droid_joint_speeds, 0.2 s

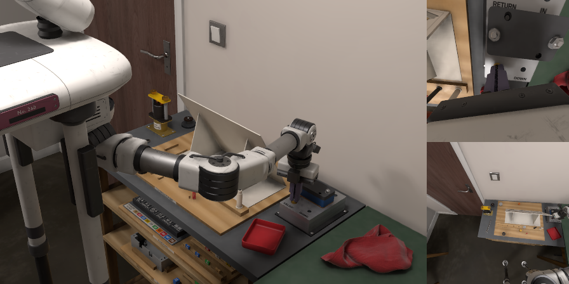R joints 78 90 -94 87 -89 85 -6, 712 -318 75, 1 2 -100, 27 -96 -1, 4. Torso joints 669. Base. Camera -410 -1055 1018, 63 60 -50, 69 -72 0

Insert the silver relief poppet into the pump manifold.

[0.02, 0.00, 0.00, 0.03, 0.00, 0.00, 0.01, 1.00, 0.000, 0.000, 0.000, 0.00]
